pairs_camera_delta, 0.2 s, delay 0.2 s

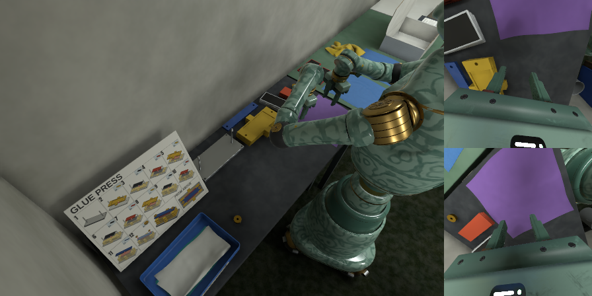R 496 -227 1255, -1 58 81, 44 73 -52, 49. L 337 -158 1203, -1 59 81, 44 73 -53, 50. Base. Camera 992, 0 -60 -80

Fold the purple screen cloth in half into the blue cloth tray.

R: position x=+58 y=-17 z=+41 rotation rx=-0.2 ry=-5.1 rz=-7.3 grip=+3 | L: position x=+74 y=+6 z=+23 rotation rx=-0.6 ry=-5.3 rz=-7.4 grip=+2 | base forward=+0 left=+0 turn_left=+0.0
